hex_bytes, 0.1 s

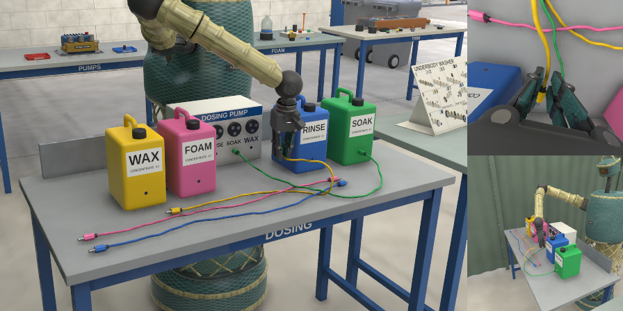R 161 622 1676, -4 99 12, -95 0 -32, 16. Base. Camera 719, 0 35 94, 100 -1 0

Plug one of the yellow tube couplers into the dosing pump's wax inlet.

6DC7F885A7E67FD756FF8800800800
